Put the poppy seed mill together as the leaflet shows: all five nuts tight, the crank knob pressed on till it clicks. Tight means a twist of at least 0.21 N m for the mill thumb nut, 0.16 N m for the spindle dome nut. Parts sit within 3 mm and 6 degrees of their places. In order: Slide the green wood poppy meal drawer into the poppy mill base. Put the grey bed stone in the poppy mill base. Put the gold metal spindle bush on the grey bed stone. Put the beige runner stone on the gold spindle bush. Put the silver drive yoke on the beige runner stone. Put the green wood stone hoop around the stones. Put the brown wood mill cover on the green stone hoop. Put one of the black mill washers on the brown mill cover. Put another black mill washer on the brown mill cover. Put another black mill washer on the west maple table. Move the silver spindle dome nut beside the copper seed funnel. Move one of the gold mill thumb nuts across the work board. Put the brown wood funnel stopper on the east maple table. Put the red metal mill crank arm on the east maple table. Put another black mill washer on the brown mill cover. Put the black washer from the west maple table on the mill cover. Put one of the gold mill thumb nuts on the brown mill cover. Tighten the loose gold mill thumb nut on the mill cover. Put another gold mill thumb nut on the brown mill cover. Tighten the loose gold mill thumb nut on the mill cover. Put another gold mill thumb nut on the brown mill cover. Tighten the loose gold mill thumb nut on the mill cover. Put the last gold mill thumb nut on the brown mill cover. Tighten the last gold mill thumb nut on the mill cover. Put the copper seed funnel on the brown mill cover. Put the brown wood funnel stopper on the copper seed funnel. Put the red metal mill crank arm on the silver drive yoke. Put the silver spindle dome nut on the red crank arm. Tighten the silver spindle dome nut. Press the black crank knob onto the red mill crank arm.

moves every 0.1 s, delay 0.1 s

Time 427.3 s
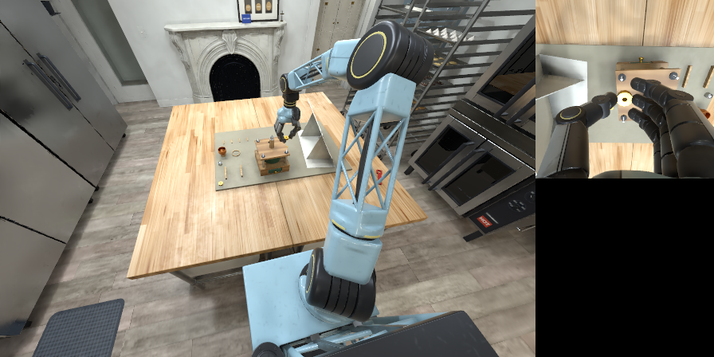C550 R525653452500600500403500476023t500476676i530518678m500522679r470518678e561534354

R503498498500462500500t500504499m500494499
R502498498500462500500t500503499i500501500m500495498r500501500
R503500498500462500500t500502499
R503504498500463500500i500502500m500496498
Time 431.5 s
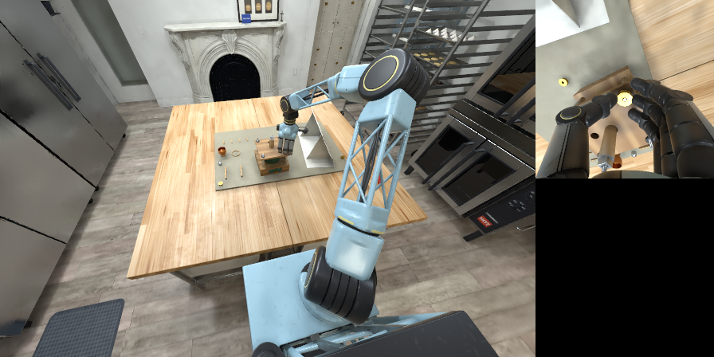C550 R527675451500600500475500403023t500476676i530518678m500522678r470518678e575548364

Rt500504499i500499500r500499500
Rt500506498i500498499m500494498r500498499
R500501500
Rr500499500
Rr500499500
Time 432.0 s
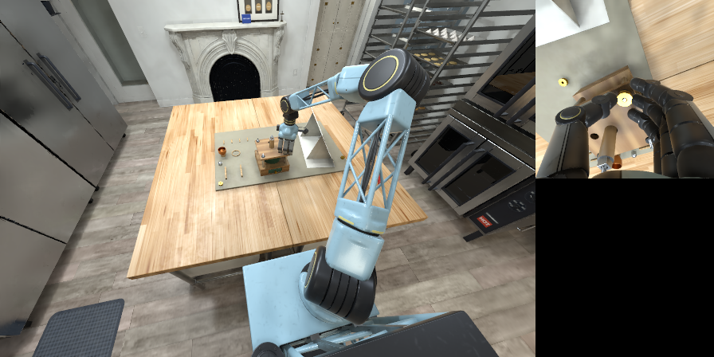C550 R527676450500600500475500403022t500476676i530517677m500521678r470516677e575548364

Rt500507498i500499500m500493498
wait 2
R500501500500505500500t500506499
R500501499500513500500
R500500499500528500500t500505499m500494499
R500500500500541500500t500504499i500501500m500495499
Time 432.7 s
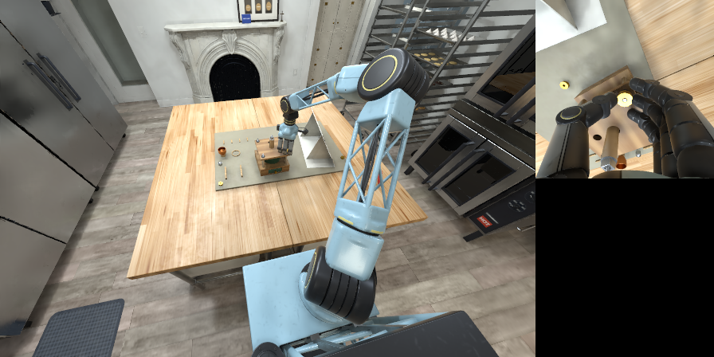C550 R527676450500600500467500406022t500476676i530516677m500521678r470516677e574548363

R500500500500548500500t500504499r500501500
R500500500500549500500t500503499
R500500499500548500500t500502500i500501501m500496499
R500500499500548500500r500501501
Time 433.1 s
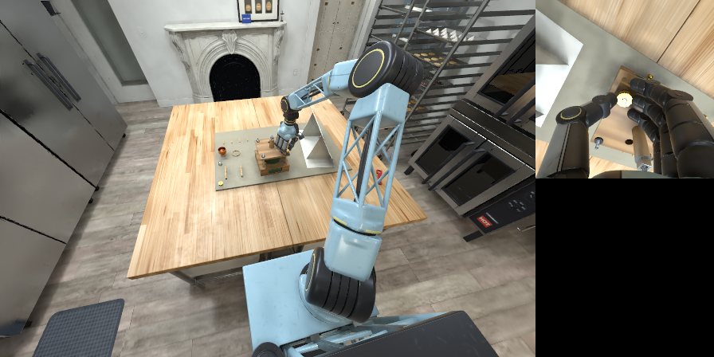C550 R527676450500600500416500446022t500476676i530517677m500521678r470517677e566543362

R500500500500548500500t500502499
R499500500500548500500i500501500m500497499
R499500500499548499500t500502499r500501500
R499500500499548499500
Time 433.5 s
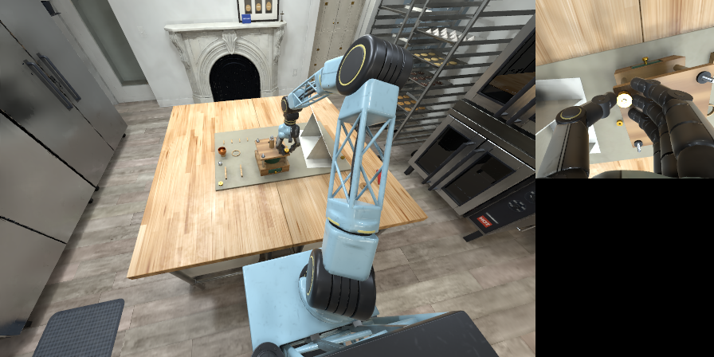C550 R527676450500600500401499514023t500475676i530518678m500521678r470518678e556540361

R499500500500548500500
R500500499500548500500t500504499i500499500m500496499r500499500
R500500499500548500500t500505499
R499500500500548500500r500498499
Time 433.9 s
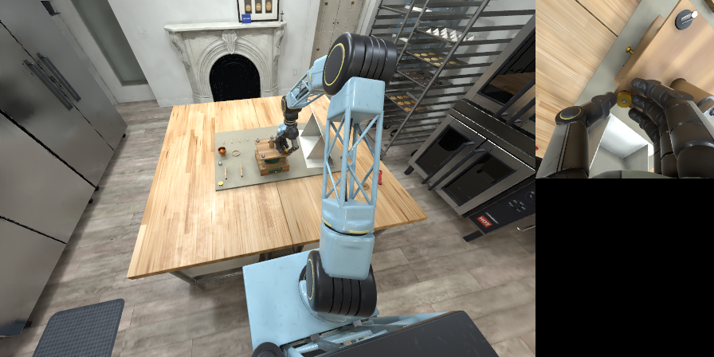C550 R527676450500600500434500575023t500475676i530518678m500521678r470518678e547538360

R499500500500548500500
R499500500500549500500t500503499r500500499e481499499
R499500500500550500500t500502500i500501500m500496499r500501501
R499500499500550500500
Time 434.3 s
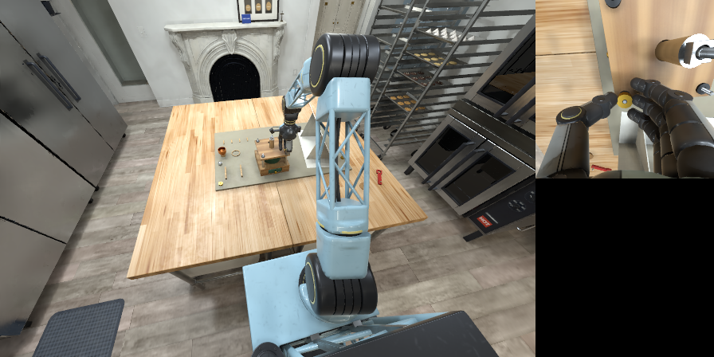C550 R527676450500600500500500600022t500476676i530517678m500522678r470517677e538537359

R499501499499550500500m500496499r500501501
R499501499499550500500t500501499m500496499
R500501499500550499500r500501500
R500501499500549499500
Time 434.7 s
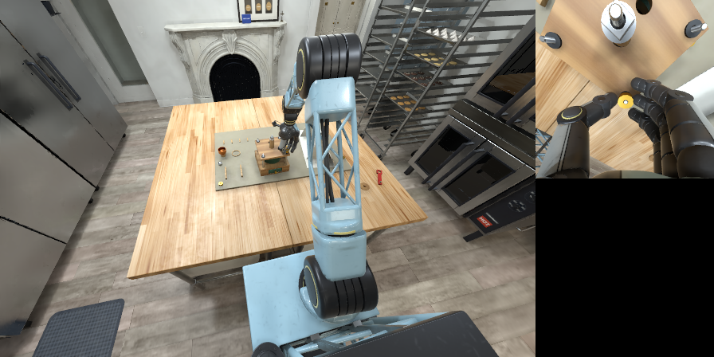C550 R527676450499600500568500573024t500476676i530518678m500523679r470518678e529537358

R499501499500549500500
R499501499499548500500t500501500
R499501499499548500500t500503499i500499499r500499499
R498501499500548500500t500504499m500494498
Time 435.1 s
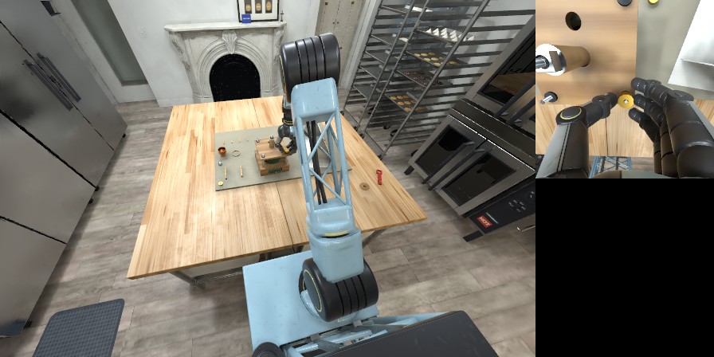C550 R527676451500600500600500510024t500476676i530518678m500524679r470519678e520539358

R498501499500548500500i500499500
R498501499500548500500r500499500
R499501500500544500500
R498501499500538500500
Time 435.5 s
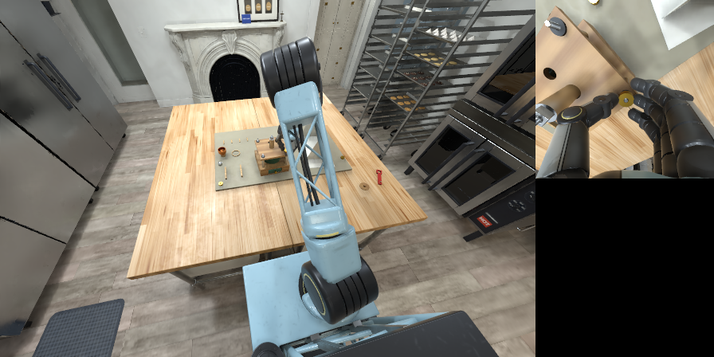C550 R527676451500600500581500442023t500478675i530517678m500524679r470517677e510541357

R499501499499526500500t500501500m500494499
R499500500499512500500i500501500r500501500
R499500500t500500499
Rt500499500
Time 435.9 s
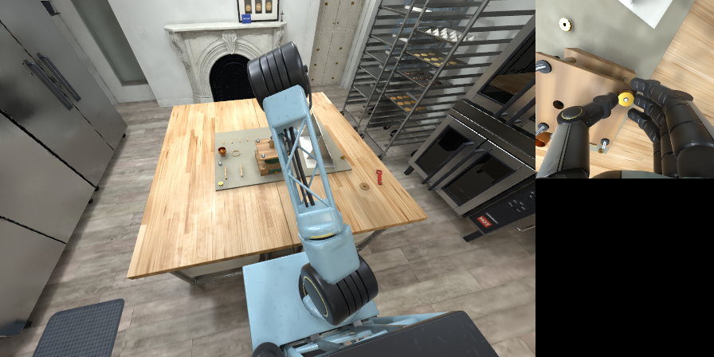C550 R527676451500600500552500415023t500478676i530517678m500524679r470517677e506543357

hold
R499501500m500498499
R499501500500498500500t500501500m500501500
R499501500500496500500t500501500
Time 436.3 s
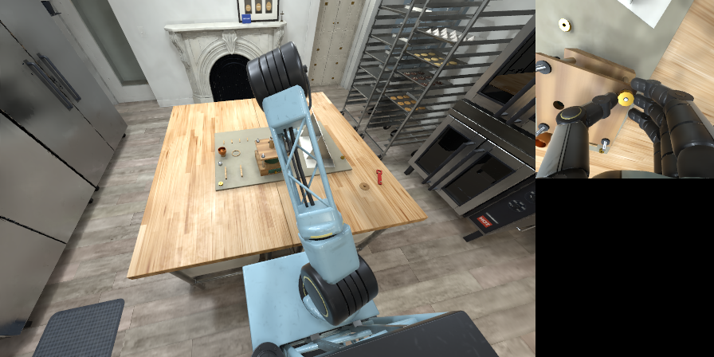C550 R527676450500600500552500415024t500477676i530518678m500524679r470518677e505543357

R500500500500493500500t500499500i500501500m500501500r500501500
R500500500500488500500i500502500m500501500r500502500
R500500500500483500500t500498500i500502500m500501500r500502500
R501500500500474500500t500495500i500506500m500504500r500506500
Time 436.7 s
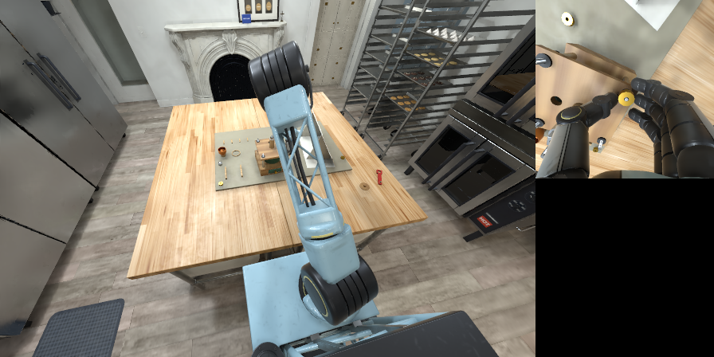C550 R527676450500600500561500421026t500477676i530519678m500526679r470519677e506543357

R501500500500462500500t500493500i500509500m500505499r500508500
R501500500500454500500m500503499r500508500
R500500499500451500500m500500499
R500499499500451501500
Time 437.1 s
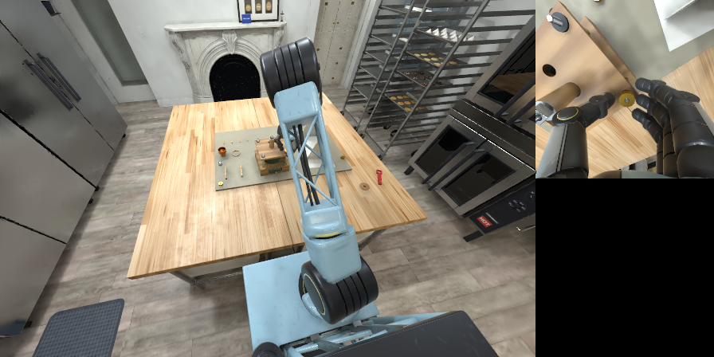C550 R527676451501600500592499461036t500471676i530527678m500530679r470526677e513541358

R500499500500451501500
R501500500500451500500r500500501e526495501
R500500500500451500500
R501499499500452501500
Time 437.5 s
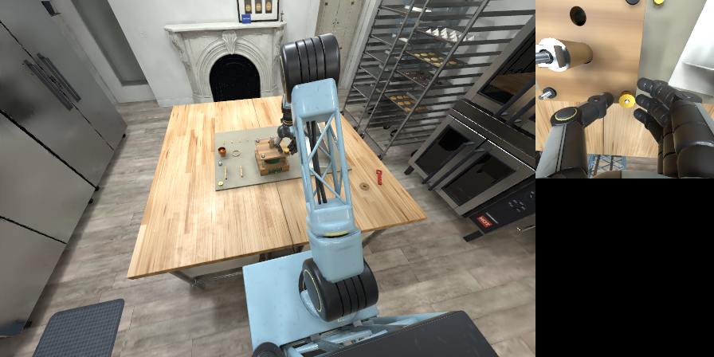C550 R527676450501600500594500533037t500469676i530528678m500529678r470529678e523538358

R501499499500452501500
R501500500500451500500
R500500500500451500500
R501500500500452500500
